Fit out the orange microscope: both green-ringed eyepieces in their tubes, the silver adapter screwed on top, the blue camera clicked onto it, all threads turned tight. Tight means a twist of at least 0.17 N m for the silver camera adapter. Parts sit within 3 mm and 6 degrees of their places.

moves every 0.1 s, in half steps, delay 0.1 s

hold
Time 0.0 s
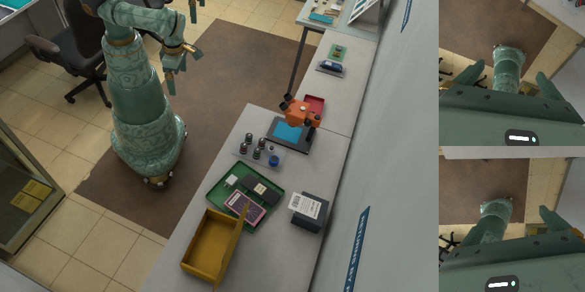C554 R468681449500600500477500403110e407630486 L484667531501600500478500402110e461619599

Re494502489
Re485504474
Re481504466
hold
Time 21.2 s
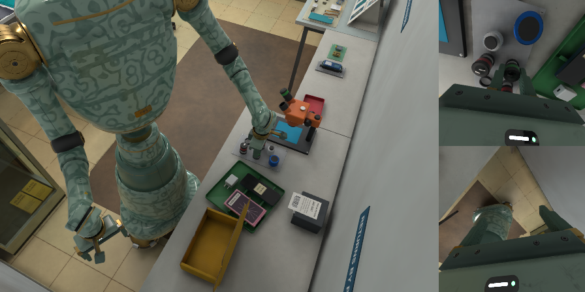C554 R417741329500600500421500438110e387692394 L545763432501600500457500410029e510683492

L500476500
L500452503499500498500
L502428506495500491500
L506418513492500483500
L508416529489500476500e493474575
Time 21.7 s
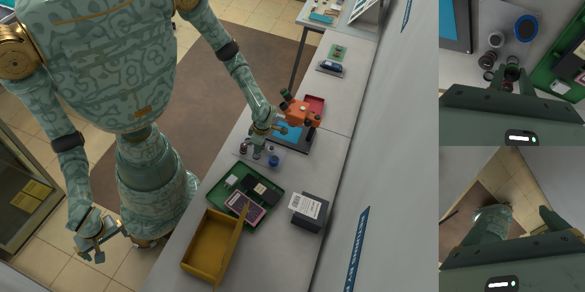C554 R417741329500600500421500438110e387692394 L546755433504600498457500410029e511681497

L512420544486500473500e485468588
L514424553485500468500e483458595
L516428556485500468500e482450593
L519428559484500467500
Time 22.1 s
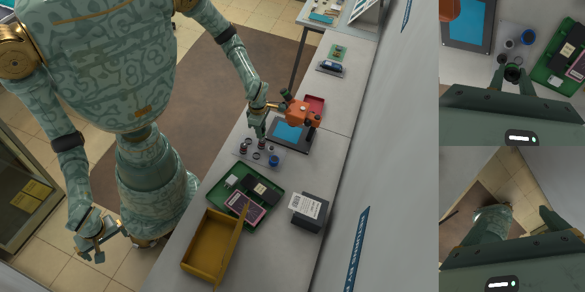C554 R417741329500600500421500438110e387692394 L548738441523597489457500410029e509674514

L518430562484500467500
L520432564484500467500
L521432565484498467500
L525438564487498467500
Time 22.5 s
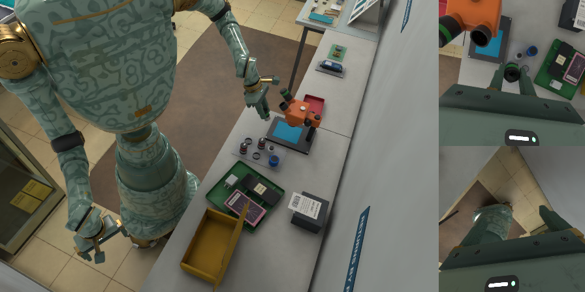C554 R417741329500600500421500438110e387692394 L551723454544587478457499410029e502662533

L531446562488500469500
L535468544489500473500
L535490526492500481500
L523502510496500488500
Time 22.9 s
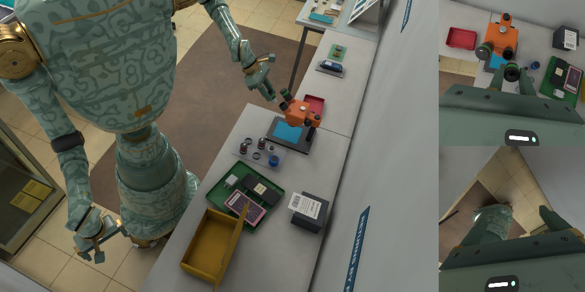C554 R417741329500600500421500438110e387692394 L557713465561574471457499410029e491653543

hold
hold
L498498501
L500500500
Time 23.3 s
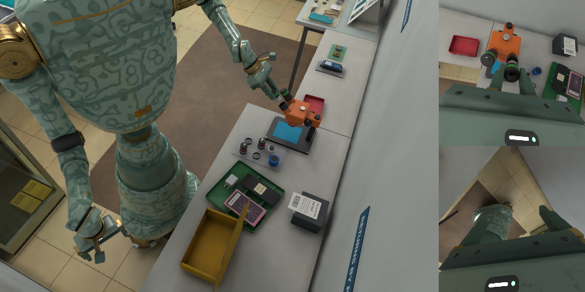C554 R417741329500600500421500438110e387692394 L560713467565570469457500410029e489654543

L511510494500498503500
L520520490
L521520488
L515516490
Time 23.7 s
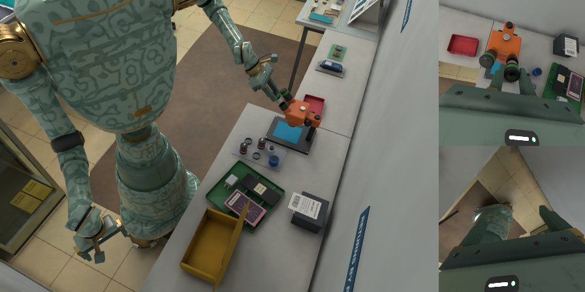C554 R417741329500600500421500438110e387692394 L562715466564571470458499409029e491655542

L512514493
L513516494
L513514494e515506490
L511512494e514504492
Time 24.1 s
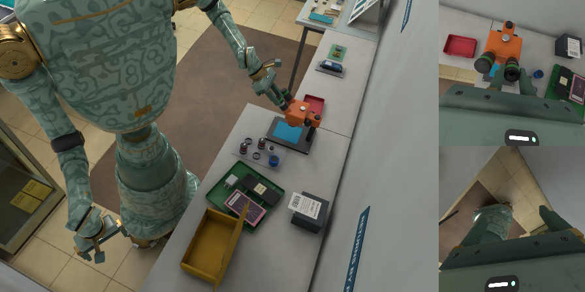C554 R417741329500600500421500438110e387692394 L565719464564571470458499409029e493658539

L508506497e509504495
Le503502498
hold
hold
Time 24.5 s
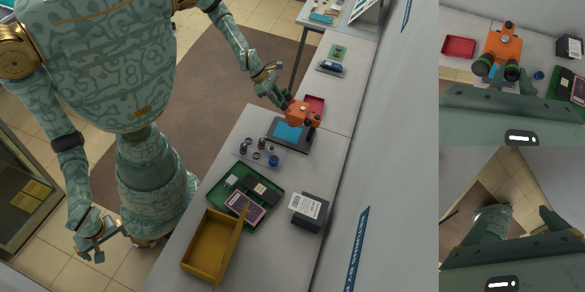C554 R417741329500600500421500438110e387692394 L567720463564570470458499409029e495659538

L503504500500500500512
hold
hold
L497498500
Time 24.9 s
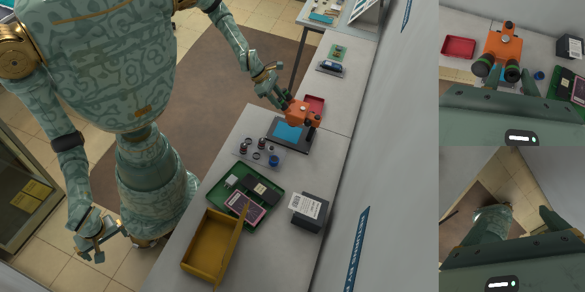C554 R417741329500600500421500438110e387692394 L567721463564570470458499409041e495659538

hold
hold
hold
L485484507
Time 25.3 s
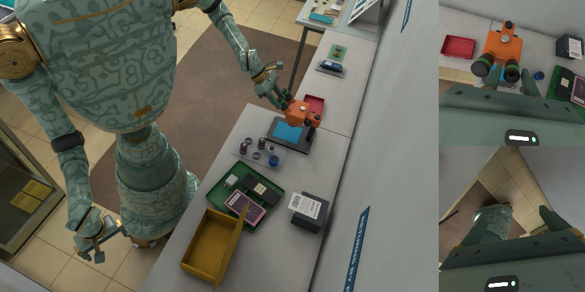C554 R417741329500600500421500438110e387692394 L567721463564570470458499409041e495659538

L467466513501502502500
L454460503508510507500
L449468484514518512503
L452484462520524515500e564464498
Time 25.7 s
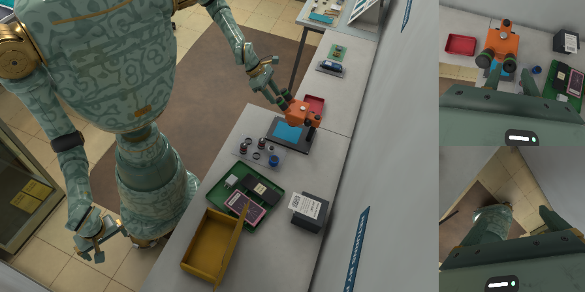C554 R417741329500600500421500438110e387692394 L560715464561573469454501411042e493654542

L459500445521528517500
L469516438521530517500
L477526439521528517500
L488536443521528517500
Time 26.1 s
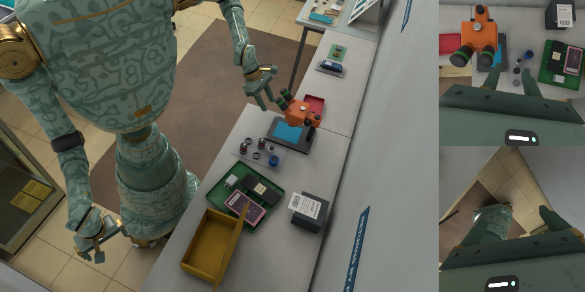C554 R417741329500600500421500438110e387692394 L552716453546584470437507422044e508649539

L499542450519528518500
L507550457519528518500
L511554466519526518500
L515556470520528515500
